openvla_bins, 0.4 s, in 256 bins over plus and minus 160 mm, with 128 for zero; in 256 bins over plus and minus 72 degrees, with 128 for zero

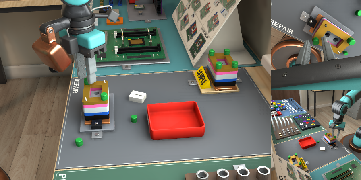R -118 -35 825, 3 84 54, 74 35 -58, 27. Camera 506, -3 -84 -55

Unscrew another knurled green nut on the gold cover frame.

128 130 129 128 131 130 62
